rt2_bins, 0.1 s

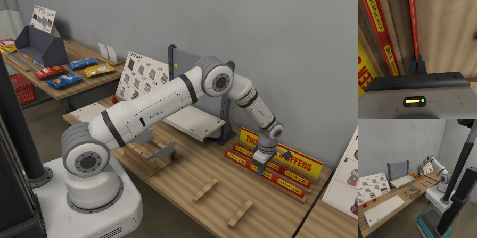R 698 -106 30, 0 0 -100, -97 -24 0, 4. Base. Camera -27 -592 810, 46 71 -54, 84 -54 0

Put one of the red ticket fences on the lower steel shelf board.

0 128 128 140 128 128 128 255 128 128 128
